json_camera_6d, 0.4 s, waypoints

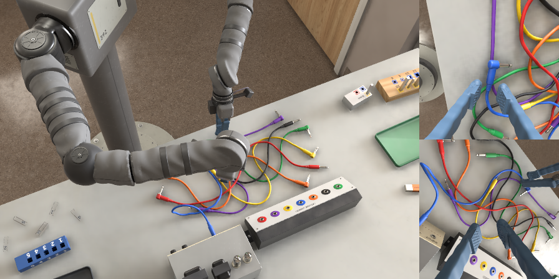R 52 84 1322, 3 23 97, 23 -95 22, 26. L 41 -14 1582, 0 72 70, 24 68 -70, 26. Camera 1411, 1 -49 -87
{"right": {"position": [0.052, 0.084, 1.322], "rotation": [-0.973, -0.219, 0.078, 0.231, -0.949, 0.216], "gripper": 0.026}, "left": {"position": [0.041, -0.014, 1.582], "rotation": [0.970, -0.166, 0.175, 0.241, 0.676, -0.696], "gripper": 0.026}}

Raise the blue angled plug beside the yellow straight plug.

{"right": {"position": [0.052, 0.085, 1.322], "rotation": [-0.973, -0.219, 0.078, 0.231, -0.949, 0.216], "gripper": 0.026}, "left": {"position": [0.041, -0.007, 1.589], "rotation": [0.970, -0.161, 0.183, 0.243, 0.678, -0.693], "gripper": 0.026}}
